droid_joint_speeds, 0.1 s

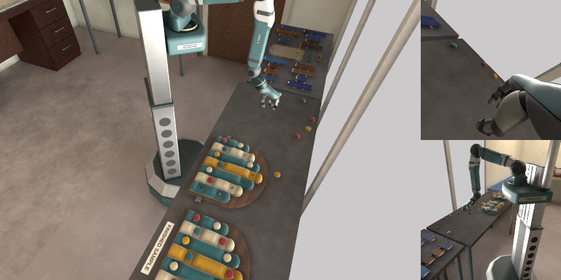R joints 36 66 117 -40 0, 435 -257 87, 0 0 -100, 81 -59 0, 23, tips 15 20 125, 15 73 125, 6 44 74. Torso joints 864. Base. Camera -189 -1177 997, 21 64 -74, 96 -29 2

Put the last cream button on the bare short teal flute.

[-0.59, 0.04, -0.25, 0.20, 0.03, 0.76, 0.000, 0.000, 0.000, 0.000, 0.000, 0.000, 0.000, 0.000, 0.000, 0.000, 0.000, 0.000, 0.00]
